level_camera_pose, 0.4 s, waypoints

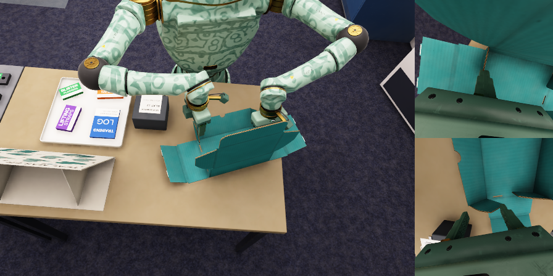R 20 881 518, 2 100 -2, 40 -2 -92, 70. L 268 917 488, 9 95 -29, -95 1 -30, 0. Base. Camera 1745, 6 88 46, 100 -6 0
R505720380502600498540498408070 L567729372509595471405501470000 B500500500

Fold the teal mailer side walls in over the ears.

R507724371501600499540498408070 L568733372509596474405501470000
